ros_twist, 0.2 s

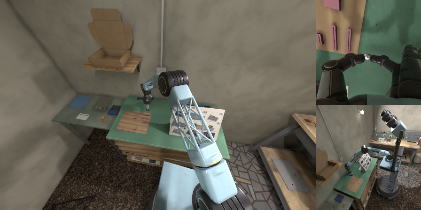R 709 515 880, 2 1 -100, 96 26 2, 12, tips 0 -21 157, 30 107 171, 0 15 160, -30 111 168. Base. Head 15 48. Camera 17 224 1741, 65 17 -74, 26 -97 0

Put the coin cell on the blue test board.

twist: {linear: {x: 0.075, y: -0.229, z: 0.012}, angular: {x: 0.00, y: 0.00, z: 0.00}}
gripper: {position: 0.000}
thumb: {thumb_x: 0.000, thumb_y: 0.000, thumb_z: 0.000}
index: {index_x: 0.000, index_y: 0.000, index_z: 0.000}
middle: {middle_x: 0.000, middle_y: 0.000, middle_z: 0.000}
ring: {ring_x: 0.000, ring_y: 0.000, ring_z: 0.000}
cmd_vel: {linear: {x: 0.000, y: 0.000}, angular: {z: 0.00}}
head: {pan: 0.00, tilt: 0.00}
